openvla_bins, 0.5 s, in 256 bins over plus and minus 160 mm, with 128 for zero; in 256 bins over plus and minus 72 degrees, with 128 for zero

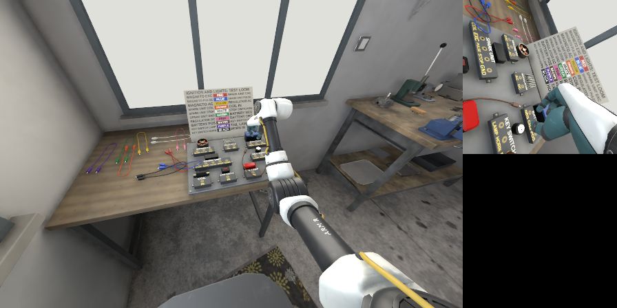R 119 -91 772, 15 57 80, -77 -44 46, 9, tips 15 30 124, 15 64 126, 6 44 74, -10 40 66, -21 39 59. Base. Camera 594, 2 -74 -67

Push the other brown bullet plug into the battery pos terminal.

99 137 140 157 117 97 25 128 128 128 128 128 128 128 128 128 128 128 128 128 128 128 128 128 128
